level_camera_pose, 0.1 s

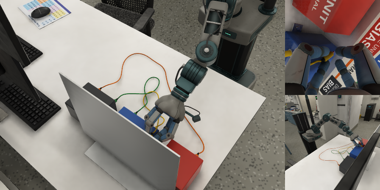R -3 878 461, -56 56 -62, -53 -81 -25, 26, tips 0 -23 157, 22 0 158, 0 22 158, -23 0 158. Camera 994, -3 81 59, 100 4 0
R499719365444556438447419475026t500500500i500500500m500500500r500500500

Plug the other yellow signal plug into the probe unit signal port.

R499720366444556438447419475027
